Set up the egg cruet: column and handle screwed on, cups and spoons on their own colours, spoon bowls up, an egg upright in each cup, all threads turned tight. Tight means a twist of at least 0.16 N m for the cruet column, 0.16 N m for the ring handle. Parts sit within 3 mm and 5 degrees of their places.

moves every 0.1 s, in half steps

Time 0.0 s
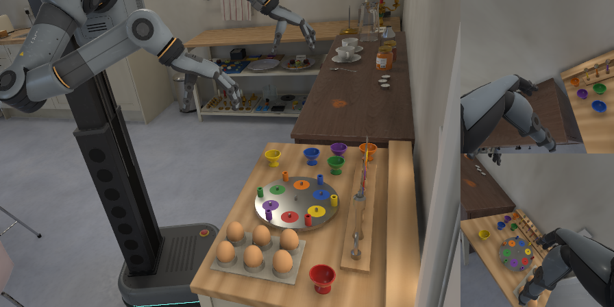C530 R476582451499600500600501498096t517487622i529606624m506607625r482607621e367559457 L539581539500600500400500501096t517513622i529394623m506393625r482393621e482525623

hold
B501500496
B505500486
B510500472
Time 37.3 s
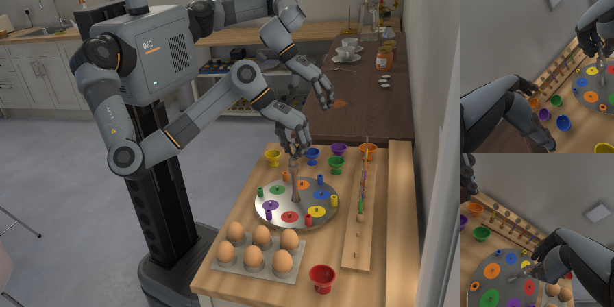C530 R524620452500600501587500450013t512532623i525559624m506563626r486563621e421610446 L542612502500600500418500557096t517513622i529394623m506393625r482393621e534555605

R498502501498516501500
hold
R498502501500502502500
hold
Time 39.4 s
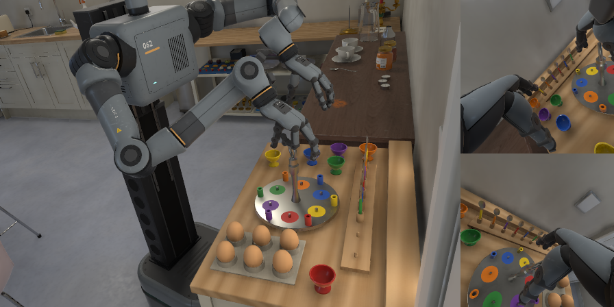C530 R523621452499600500578501437096t517488622i529605624m506607624r487539568e425610448 L542611502500600500418500557096t517513622i529394623m506393625r482393621e534555605

R500486500 L505500505
R500466500 L514500518
R497454512500496500500t500505501i499495501m500494500 L525498533
R492452531500490500500t500510501i499489501m500488500 L530498543
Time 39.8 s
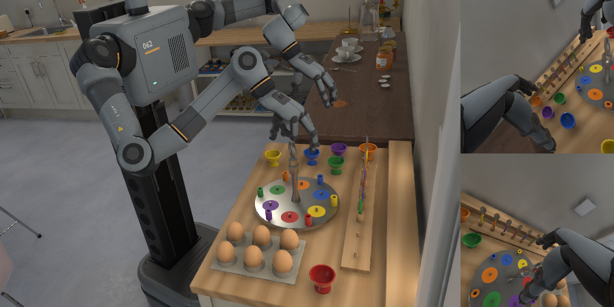C530 R523614454500600500579501439096t517490623i529603624m506604624r487540567e427609448 L546611507500600500418500557096t517513622i529394623m506393625r482393621e532553609

R489474553500482500500t500511501i499489501m500487500 L530498545
R483510574500476500500i499490500m500489500e490508506 L529498540
R480538586500472500500t500507500i500495500m500495500 L520498528
R480546586500470500500i500499500 L509498513
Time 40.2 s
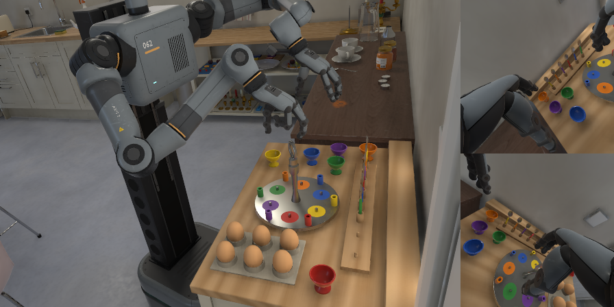C530 R520615468500600500588500452076t517500623i528592625m506592624r487540567e426610449 L551611514500600500418500557096t517513622i529394623m506393625r482393621e528550617

R483550584500468500500t500515501i500494501m500494500r500500498
R482552586502468500500t500502500i500498500m500498500r500499500
R481554584501472502500t500499500i500499500r500500501
R481554584500474500500m500502500r500500501
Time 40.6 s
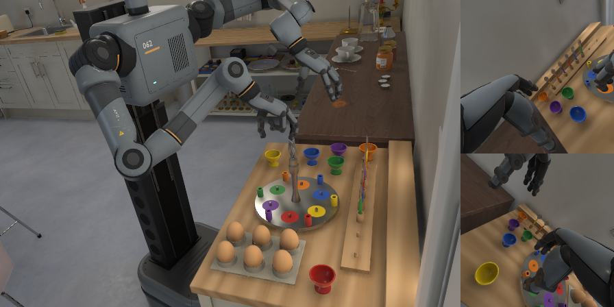C530 R516626486499600500596501473067t517506624i527589625m506589624r487540566e421615453 L551611514500600500418500557096t517513622i529394623m506393625r482393621e528550617

R484556580500482500500
R483560576502492500500
R486558563
R491554545
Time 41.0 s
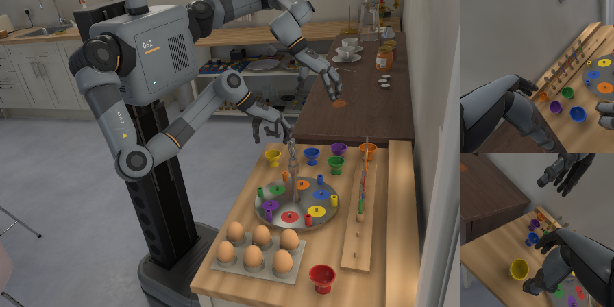C530 R513640503499600500598501481071t517503623i528590625m506590624r487540567e418619458 L551611514500600500418500557096t517513622i529394623m506393625r482393621e528550617

R494538525
R498520510
R500504502
hold
hold
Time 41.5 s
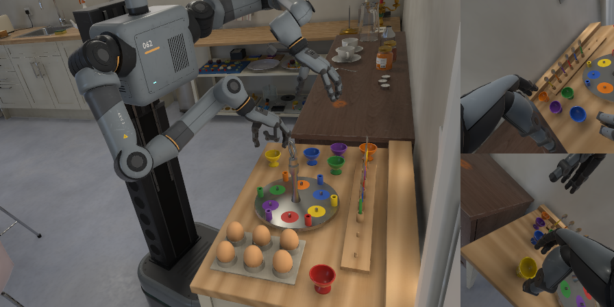C530 R512644506499600500598501481071t517503623i528590625m506590624r487540567e417620460 L551611514500600500418500557096t517513622i529394623m506393625r482393621e528550617

hold
R502510500
R504522501
R504532501e495500497
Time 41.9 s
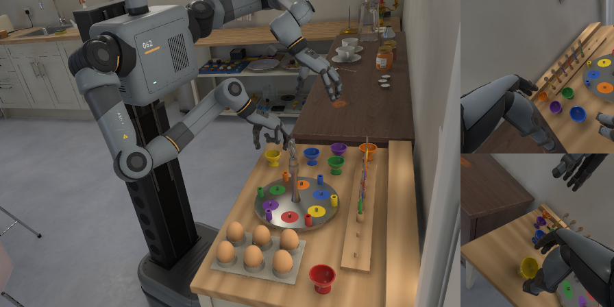C530 R513647506499600500598501481071t517503623i528590625m506590624r487540567e417621460 L551611514500600500418500557096t517513622i529394623m506393625r482393621e528550617

R502536500t500504500i500498500m500497500
R500530500t500509500i499493500m500491500
R498522500t500513500i499489500m500488500
R498512500t500512500i499489500m500488500
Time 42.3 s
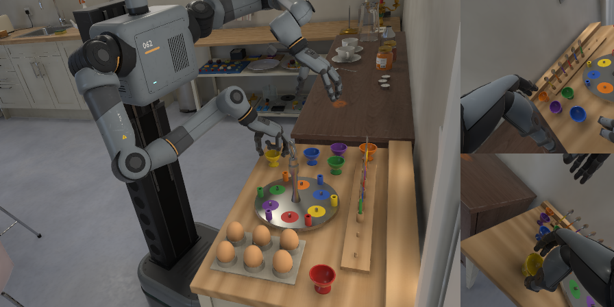C530 R513653506499600500598501481052t517513624i527582625m506581624r487540567e416621460 L551611514500600500418500557096t517513622i529394623m506393625r482393621e528550617

Rt500511500i499489500m500489500
Rt500501500i500500499m500499500
Rt500504499i500501499m500499499r500500498
R500502500t501510499i500500499m500497499r500500497
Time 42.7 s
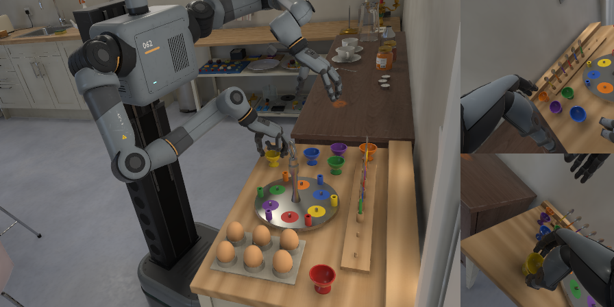C530 R513653506499600500598501481048t517515624i526579624m506579625r487540566e415621460 L551611514500600500418500557096t517513622i529394623m506393625r482393621e528550617

Ri500497500
R500502500t501511499i500494500m500492499r500500497
Ri499493500m500491499r500500497
hold
Rt500511498r500500497
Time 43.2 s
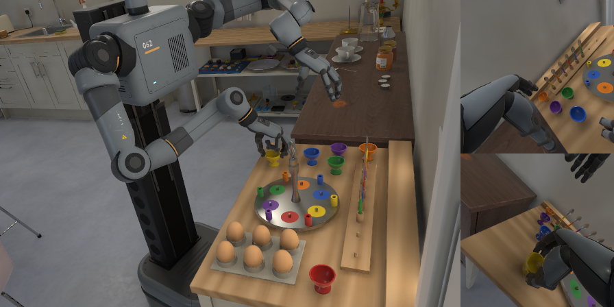C530 R513653506500600500598500481044t517517624i526577625m506578625r487540562e415621460 L551611514500600500418500557096t517513622i529394623m506393625r482393621e528550617

R500498498i500496499
R501484490
R503468478m500493498r500501497
R524460461500496498500
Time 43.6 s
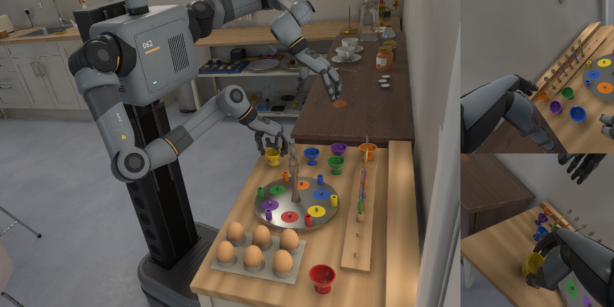C530 R513650503500600500598500481044t516517623i526577624m506578625r487541559e415620459 L551611514500600500418500557096t517513622i529394623m506393625r482393621e528550617

R548458448500492500500
R563460438500484500500
R568462437500478500500i500496500r500501499e541458459
R565464432498476500500
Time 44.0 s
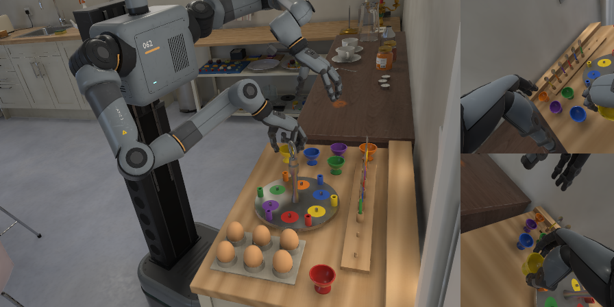C530 R525642491500600500600501492044t516517623i526577624m506577625r487542557e423614452 L551611514500600500418500557096t517513622i529394623m506393625r482393621e528550617

R561460429498476500500
R556460425500476500500
R553460423500476500500
R543462420500476500500
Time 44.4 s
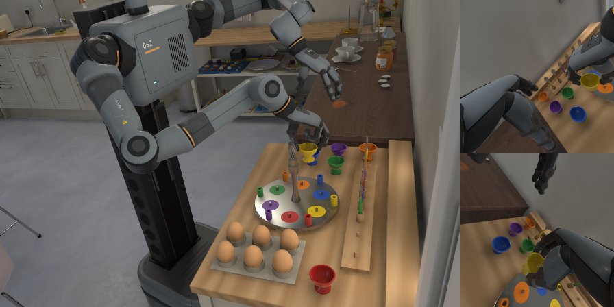C530 R536634478499600500600501509044t516517623i526577624m506578625r486542556e431604445 L551611514500600500418500557096t517513622i529394623m506393625r482393621e528550617

R534462416500476498500
R525462411500476498500
R513464406500476500500
R497470404500474500500
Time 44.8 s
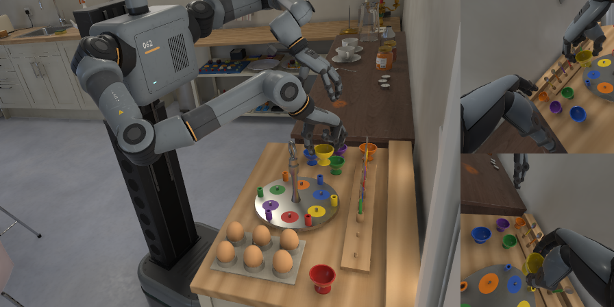C530 R544625456500600500596500529044t516517623i526577624m506578625r486542556e434594438 L551611514500600500418500557096t517513622i529394623m506393625r482393621e528550617

R484480407500476500500
R467506417500484500500
R457530435500492500500
R459548465
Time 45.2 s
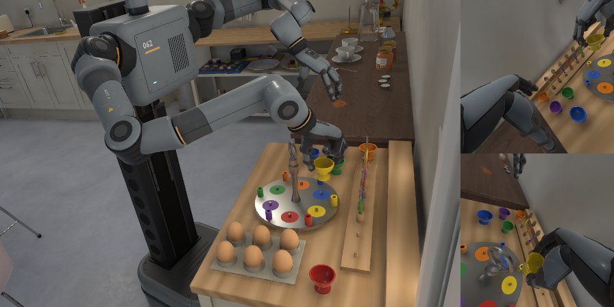C530 R538626439500600500591500541044t516517623i526577624m506578625r486542556e429591434 L551611514500600500418500557096t517513622i529394623m506393625r482393621e528550617

R471548491
R487532503498500501500
R497510503
hold
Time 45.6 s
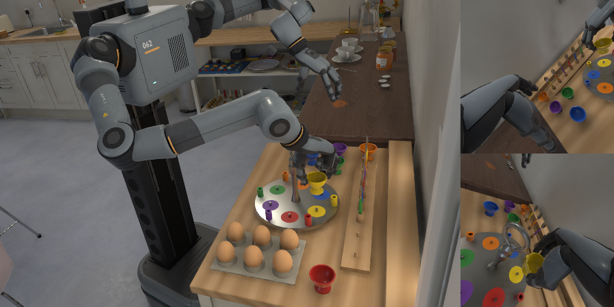C530 R534633438500600499591500541044t516517623i526577624m506578625r486542556e425593434 L551611514500600500418500557096t517513622i529394623m506393625r482393621e528550617

hold
R500516500
R500532502
R500546502
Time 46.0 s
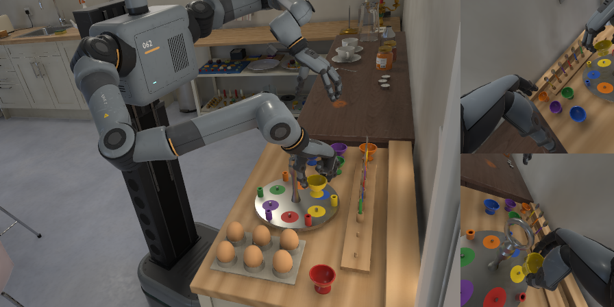C530 R534636438500600499591500541044t516517623i526577624m506578625r486542556e425595434 L551611514500600500418500557096t517513622i529394623m506393625r482393621e528550617

R500552500
R500550500
R500540500
R500528500
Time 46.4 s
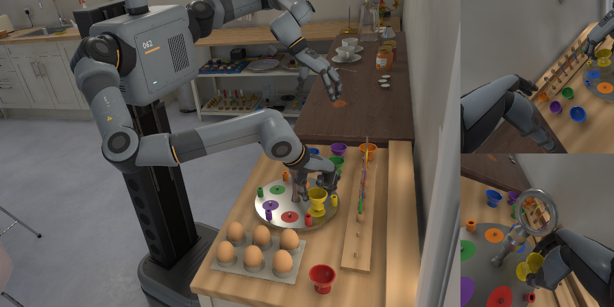C530 R534646438500600500591501541044t516517623i526577624m506578625r486542556e425598437 L551611514500600500418500557096t517513622i529394623m506393625r482393621e528550617

R500522500
R500516502
R500512502
hold
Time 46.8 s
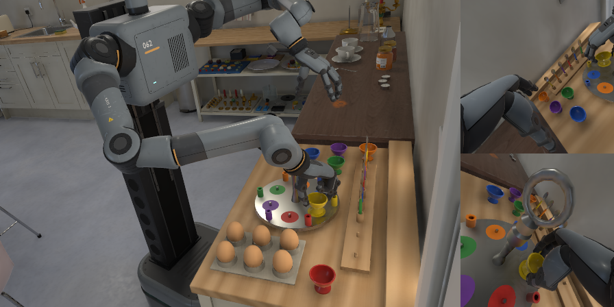C530 R534650438500600499591500541043t517517623i526575624m506577624r486542556e425599437 L551611514500600500418500557096t517513622i529394623m506393625r482393621e528550617

hold
Rt501511499i500496500m500492499r500501500
hold
Rt501509499i500497499m500494499
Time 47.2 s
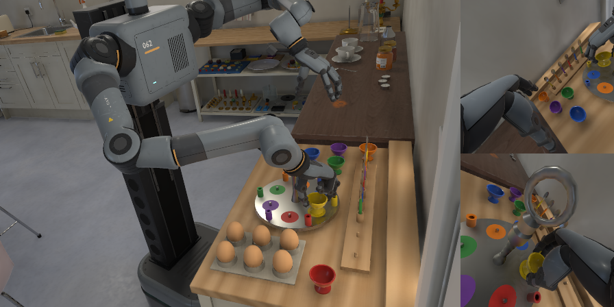C530 R534650438500600499591500541042t517517623i526574625m506576624r486543556e425599438 L551611514500600500418500557096t517513622i529394623m506393625r482393621e528550617

R500500500t500503500i500500499m500499500r500499500
R500498498t500500499i500501500m500501500r500499500
Rt500499500i500502501m500502500
R503498497t500498500i500503501m500502500 L500500500
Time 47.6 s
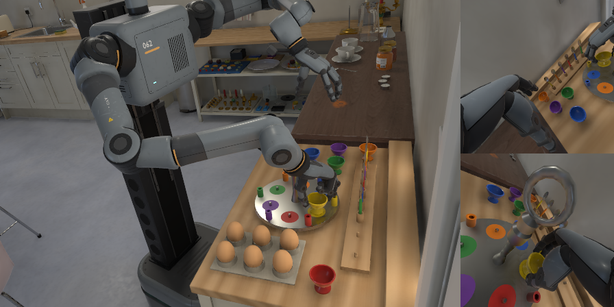C530 R534650438500600499591501541044t517516623i526576624m506577625r486542556e425599437 L551611514500600500418500557096t517513622i529394623m506393625r482393621e528550617

R504498493t500498500i500503500m500503500
R506498493t500495500i501506500m500506500r500499502
R503500495t500490500i501511500m500510500r500499505
Rm500508500r500498507
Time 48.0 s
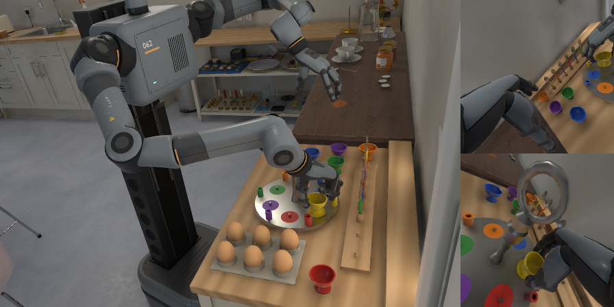C530 R535650437500600500591501541056t517511623i527582625m506584625r487541558e426598438 L551611514500600500418500557096t517513622i529394623m506393625r482393621e528550617

Rr500498506
Rr500499505
R500496500t500498500i500501500m500501500
R499478498500502500500i500502500m500502500r500501502
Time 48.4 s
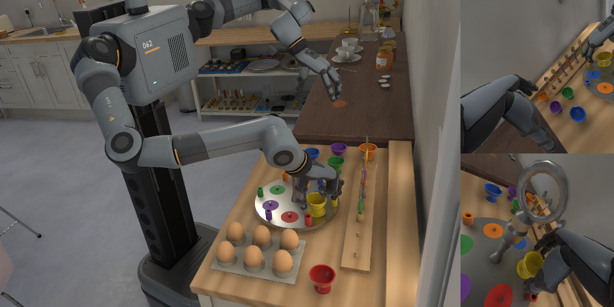C530 R535650437500600500591501541067t517505623i527588625m506588625r487540565e426598437 L551611514500600500418500557096t517513622i529394623m506393625r482393621e528550617

R498458491500506500500
R494450466500512498500r500500501
R490452435500518500500
R485464414502524500500
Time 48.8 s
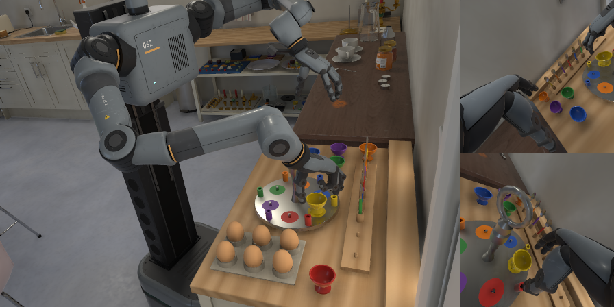C530 R534640429500600499594500533070t517504623i528590625m506590625r487540566e424595434 L551611515500600500418500557096t517513622i529394623m506393625r482393621e528550617

R485476405502524500500
R484488401500524500500
R484492399498524500500
R484498401500524500500
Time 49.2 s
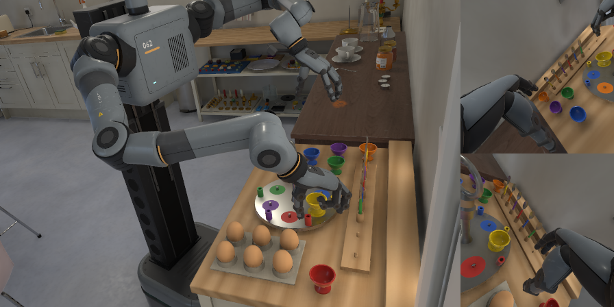C530 R531637411500600500598500517070t517504623i528590625m506590625r487540567e423591432 L551611514500600500418500557096t517513622i529394623m506393625r482393621e528550617

R485500403500524500500
R485508403500524500500
R486514408498524500500
R487526429498520500500
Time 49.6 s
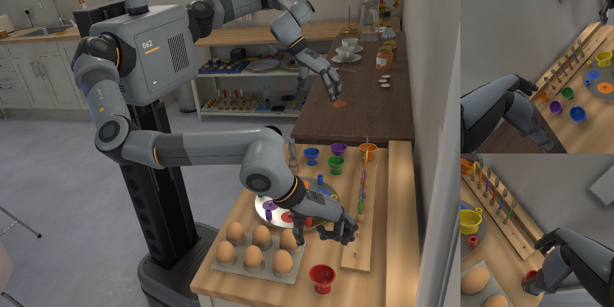C530 R527639388500600501600500497070t517504623i528590625m506590625r487540567e427588431 L551611514500600500418500557096t517513622i529394623m506393625r482393621e528550617

R491530452498514500500
R496520476498508500500
hold
hold
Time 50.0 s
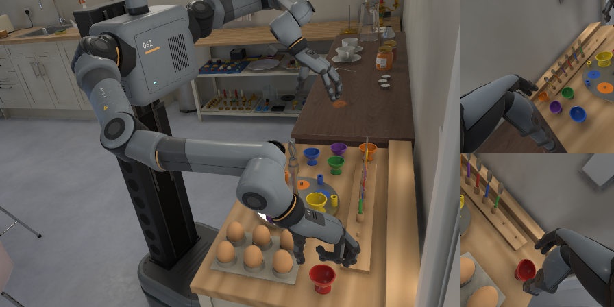C530 R526643381500600500600500490070t517504623i528590625m506590625r487540567e429587432 L551611514500600500418500557096t517513622i529394623m506393625r482393621e528550617

hold
hold
hold
R500512500
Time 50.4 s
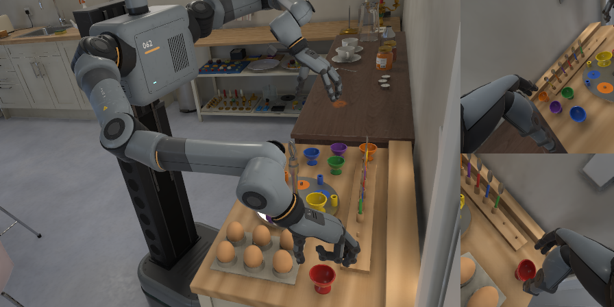C530 R526643381500600500600500491070t517504623i528590625m506590625r487540567e429587432 L551611514500600500418500557096t517513622i529394623m506393625r482393621e528550617

R498526501
R497536503
R498538500t500504500i500498500m500497500
R500532500t500510500i499493500m500492500
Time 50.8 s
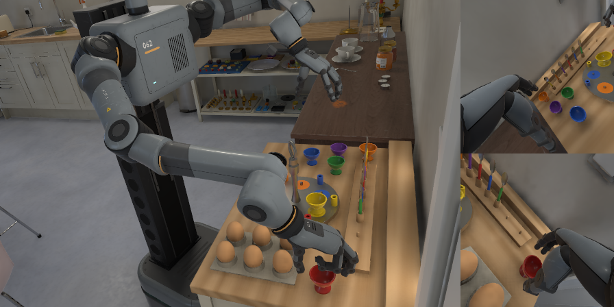C530 R525650382500600500600500490069t517504623i527590625m506590625r487540567e431589433 L551611514500600500418500557096t517513622i529394623m506393625r482393621e528550617

R502524500t500513500i499489500m500488500
R500512500t500513500i499489500m500488500
Rt500510500i499489500m500489500
Rt501500500i500500499m500499500
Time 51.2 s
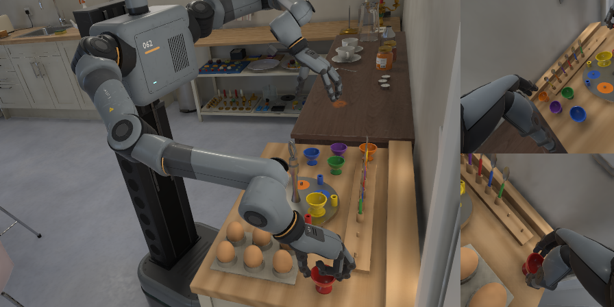C530 R526653382500600500600500491045t517516624i526577625m506578625r487540567e432590434 L551611514500600500418500557096t517513622i529394623m506393625r482393621e528550617

Rt500504500i500501500m500498499r500500498
R500502500t501510498i500500499m500497498r500500497
Rt500510499i500497500
Rt500511498i500494499m500492498r500500497
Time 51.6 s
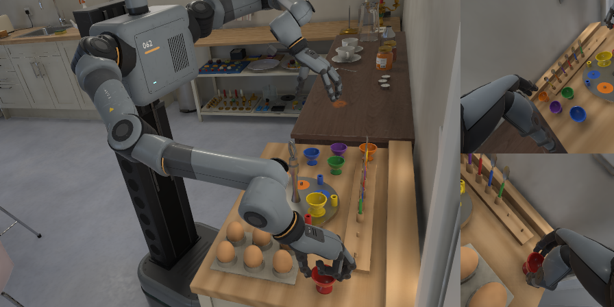C530 R526654382500600500600500491045t517518623i526578624m506580624r487540564e432590435 L551611514500600500418500557096t517513622i529394623m506393625r482393621e528550617

R500500500t500510499m500491499r500500497
hold
Rr500500497
R500496500500502500500
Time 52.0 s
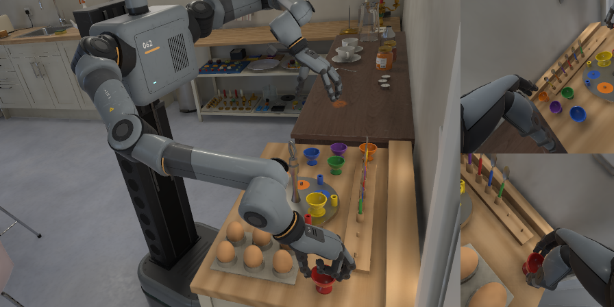C530 R526653382500600500600500491044t517517623i526576624m506578625r487540561e432590435 L551611514500600500418500557096t517513622i529394623m506393625r482393621e528550617

R499480504500504500500
R497460512500508500500t500512498i500497500r500501498e463500482
R493446535500514500500
R489444561502520500500
